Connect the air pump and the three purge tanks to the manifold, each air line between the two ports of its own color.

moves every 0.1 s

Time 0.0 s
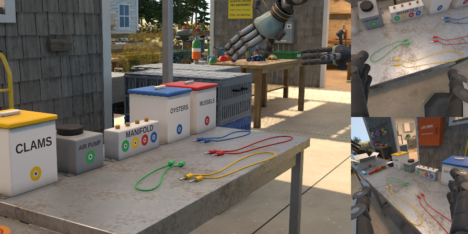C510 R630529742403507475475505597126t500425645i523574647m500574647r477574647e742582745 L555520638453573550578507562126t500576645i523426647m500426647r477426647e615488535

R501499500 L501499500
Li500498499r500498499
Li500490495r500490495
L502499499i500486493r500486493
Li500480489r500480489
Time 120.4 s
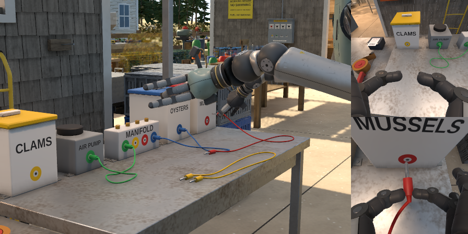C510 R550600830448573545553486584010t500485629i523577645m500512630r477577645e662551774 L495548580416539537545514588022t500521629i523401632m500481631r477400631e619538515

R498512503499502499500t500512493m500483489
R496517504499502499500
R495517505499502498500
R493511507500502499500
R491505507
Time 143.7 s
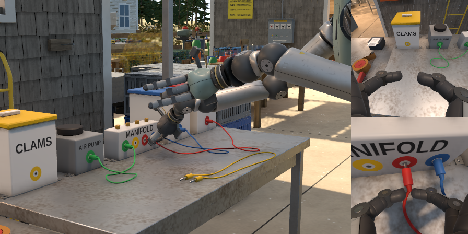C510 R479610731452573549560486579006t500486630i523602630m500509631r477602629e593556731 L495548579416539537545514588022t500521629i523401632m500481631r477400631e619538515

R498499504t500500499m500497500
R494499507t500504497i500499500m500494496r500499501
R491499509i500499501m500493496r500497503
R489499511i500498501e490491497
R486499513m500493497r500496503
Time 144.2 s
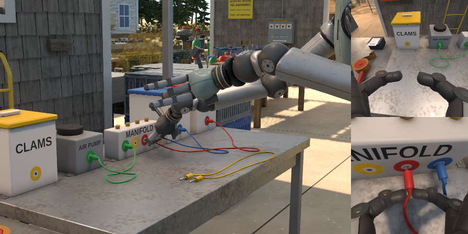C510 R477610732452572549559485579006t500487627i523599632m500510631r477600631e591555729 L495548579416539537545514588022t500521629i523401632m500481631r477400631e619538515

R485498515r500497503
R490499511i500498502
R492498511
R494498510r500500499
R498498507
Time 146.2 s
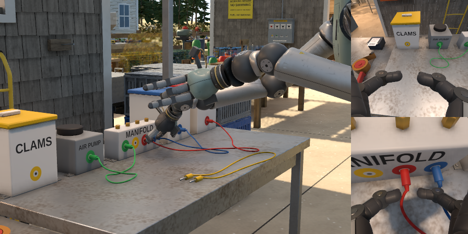C510 R478607732452573549560486579023t500478629i523601631m500519631r477597634e591555731 L495548579416539537546514588022t500521629i523401632m500481631r477400631e619538515

R518480500500497500500t500501500i500502498
R528483505500494500500
R538488514500491500500
R546491520499488500500
R551492523499486500500e561520530
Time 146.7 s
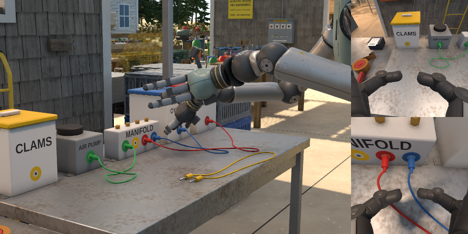C510 R497599738445573541547487587022t500479629i523601631m500519630r477598633e610562746 L495548580416539537546514588022t500521629i523401632m500481631r477400631e619538515

R552492524500485500500
R551492524500485500500
R551493524500485500500
R551492524500486501500e558522477
R550492525500486501500e545519469
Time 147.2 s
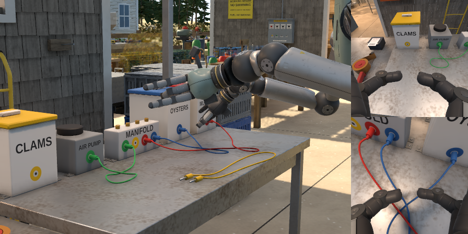C510 R524595751435572524520486597022t500480629i523601631m500519630r477598633e645574746 L495548579416539537546514588022t500521629i523401632m500481631r477400631e619538515

R550494526500486500500e532514471
R548495525500487499500e523505486
R539496520500490499500e517498501
R527497514499493499500
R513498507499496499500
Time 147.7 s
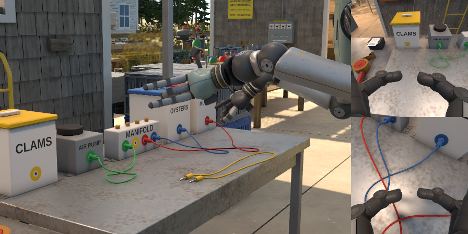C510 R544593761432572511501486599022t500480629i523601631m500519630r477598633e659576740 L495548580416539537546514588022t500521629i523401632m500481631r477400631e619538515

R505499503
R501499501500500500500
hold
hold
B501502500
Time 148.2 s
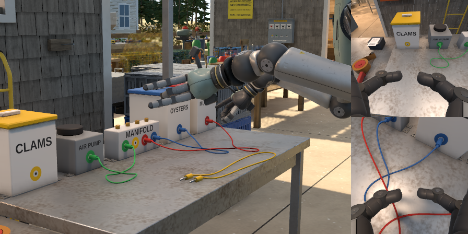C510 R545593761432573510500486599022t500480629i523601631m500519630r477598633e659576741 L495548580416539537545514588022t500521629i523401632m500481631r477400631e619538515

B502507501
B504515503
B507523505
B510531506
B511537507
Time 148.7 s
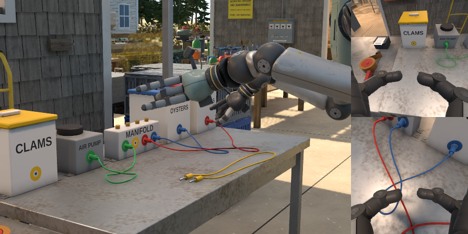C510 R537593749432573509499486599022t500480629i523601631m500519630r477598633e653576733 L490548567415539536544514589022t500521629i523401632m500481631r477400631e616538506

B513543508
R501499499 B514548509
B516554510
B517558511
B518561511
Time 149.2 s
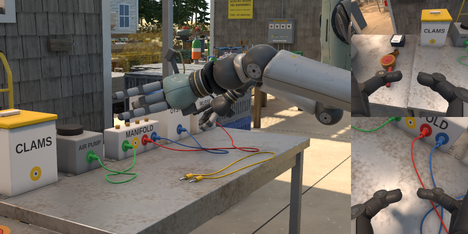C510 R519593718432573507495486599022t500480629i523601631m500519630r477598633e637576708 L479548534414539533541514590022t500521629i523401632m500481631r477400631e607538480

B519564512
B520566513
B520568513
B520568513
B520568513
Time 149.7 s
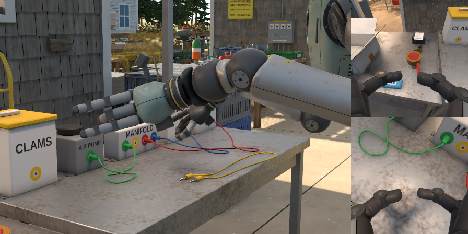C510 R498593677431573504490486599022t500480629i523601631m500519630r477598633e616576673 L467548492413539529536514592022t500521629i523401632m500481631r477400631e598538444

B519566512
B519564512
B518560511
B517557511
B516553510
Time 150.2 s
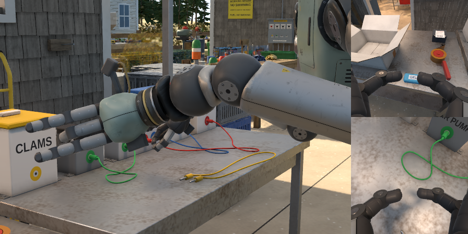C510 R480593640431573501486486598022t500480629i523601631m500519630r477598633e599576640 L458548453411539525532514594022t500521629i523401632m500481631r477400631e590538410

B514547509
B512541508
B510535507
B509528505
B506521504
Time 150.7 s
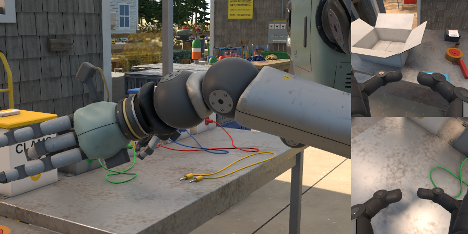C510 R471593617431573499484486598022t500480629i523601631m500519630r477598633e588576618 L453548429411539523530514594022t500521629i523401632m500481631r477400631e586538389

B504513502
B502506501
hold
hold
hold
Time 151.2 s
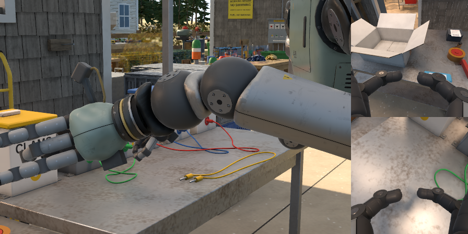C510 R470593615431573499483486598022t500480629i523601631m500519630r477598633e587576615 L453548427411539522530514594022t500521629i523401632m500481631r477400631e586538385

hold
hold
hold
hold
hold
R507500505500498500500
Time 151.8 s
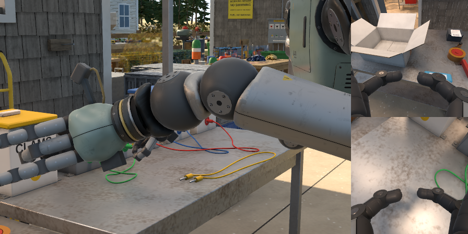C510 R470593614431573499483486598022t500480629i523601631m500519630r477598633e586576615 L452548427411539522530514594022t500521629i523401632m500481631r477400631e586538385

R515502511500495500500
R527504519500491500500e528487521
R537506526499488500500e540479529
R544506532499486500500e546472532
R547507534500485500500e545469528
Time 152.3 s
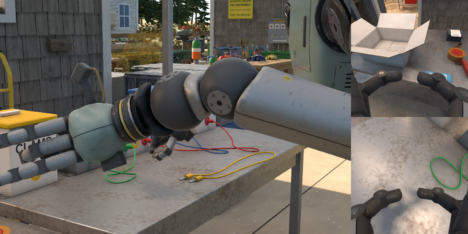C510 R485596625433573487467486593022t500480629i523601631m500519630r477598633e603567626 L453548427411539522530514594022t500521629i523401632m500481631r477400631e586538385

R547507534500485500500e542466526
R545507532499485500500e535466522
R545507532499484500500e528469518
R545507532500485500500e524465520
R544507532500485500500e519464521
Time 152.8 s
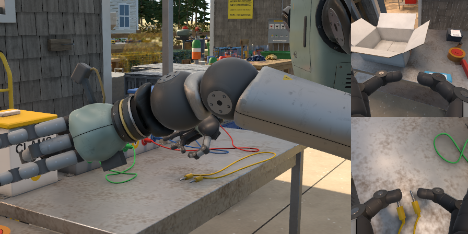C510 R510600643439573468441486580022t500480629i523601631m500519630r477598633e621549638 L452548427411539522530514594022t500521629i523401632m500481631r477400631e586538385

R542507530500486500500e513462522
R533509522499489500500e506470517
R521510513500492500500e499483511
R509510505500495500500
R502508499
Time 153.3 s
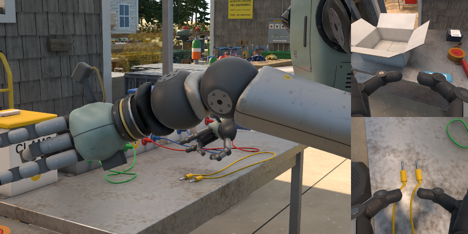C510 R524605653446572457427486567022t500480629i523601631m500519630r477598633e624536646 L453548427411539522530514594022t500521629i523401632m500481631r477400631e586538385

hold
hold
hold
R499504497501500500500
R496509494501499501500
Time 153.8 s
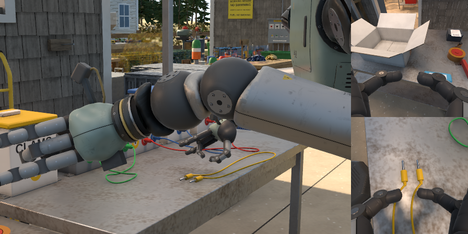C510 R524607653446573457427486567022t500480629i523601631m500519630r477598633e623537646 L453548427411539522530514594022t500521629i523401632m500481631r477400631e586538385

R493514490501498501500
R491517489502498501500
R491518489502499501500
R493517490502499501500
R496513493
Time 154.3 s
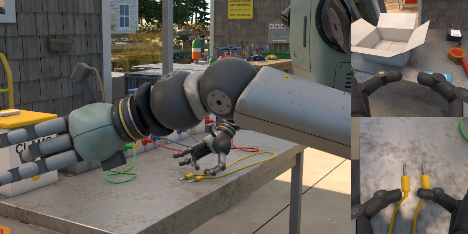C510 R519616647446573457425483564022t500480629i523601631m500519630r477598633e620542645 L452548427411539522530514594022t500521629i523401632m500481631r477400631e586538385

R498510496
R499507497
R499505498
hold
hold
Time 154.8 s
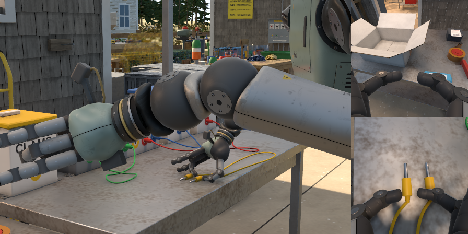C510 R518620646446573457425483564022t500480629i523601631m500519630r477598633e619543644 L452548427411539522530514594022t500521629i523401632m500481631r477400631e586538385

hold
R502500499t500502500i500502498m500499500
Rt500505500m500495500
hold
R501501500t500504500
